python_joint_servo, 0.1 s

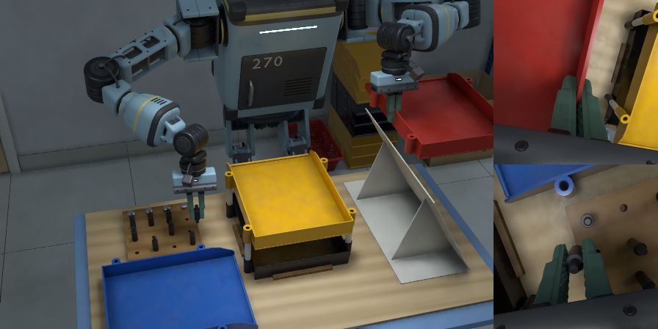R joints 94 63 -94 108 -113 68 -125, 488 -344 107, 26 -2 -97, -8 -100 0, 15. L joints 127 40 -96 106 94 -86 66, 497 177 337, 26 0 -97, 0 -100 0, 3. Torso joints 480. Base. Camera 1759 -515 1240, -77 19 -60, 23 97 0
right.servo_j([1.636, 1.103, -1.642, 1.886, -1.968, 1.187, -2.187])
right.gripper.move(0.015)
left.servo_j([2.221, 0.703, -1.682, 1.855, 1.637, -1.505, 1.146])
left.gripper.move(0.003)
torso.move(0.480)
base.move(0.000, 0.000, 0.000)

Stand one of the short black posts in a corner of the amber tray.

right.servo_j([1.721, 0.987, -1.633, 1.785, -1.883, 1.255, -2.245])
right.gripper.move(0.000)
left.servo_j([2.222, 0.697, -1.686, 1.853, 1.635, -1.513, 1.147])
left.gripper.move(0.000)
